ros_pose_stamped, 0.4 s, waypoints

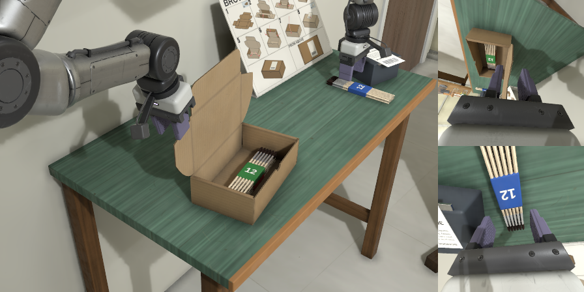R -65 -560 57, 0 1 -100, 12 99 1, 66. L 40 184 235, 1 -28 -96, 100 5 0, 30. Base. Camera -476 836 770, 44 -69 -58, -85 -53 -1
right_pose: {position: {x: -0.0649, y: -0.5602, z: 0.0568}, orientation: {x: 0.058, y: 0.998, z: 0.007, w: 0.001}}
right_gripper: {position: 0.0661}
left_pose: {position: {x: 0.0400, y: 0.1845, z: 0.2355}, orientation: {x: 0.682, y: 0.718, z: -0.096, w: 0.100}}
left_gripper: {position: 0.0304}
base: {forward: 0.0000, left: 0.0000, turn_left: 0.000}

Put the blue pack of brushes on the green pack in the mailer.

right_pose: {position: {x: -0.0665, y: -0.5592, z: 0.0131}, orientation: {x: 0.058, y: 0.998, z: 0.003, w: -0.001}}
right_gripper: {position: 0.0431}
left_pose: {position: {x: 0.0386, y: 0.1853, z: 0.2356}, orientation: {x: 0.682, y: 0.718, z: -0.097, w: 0.100}}
base: {forward: 0.0001, left: -0.0001, turn_left: 0.000}
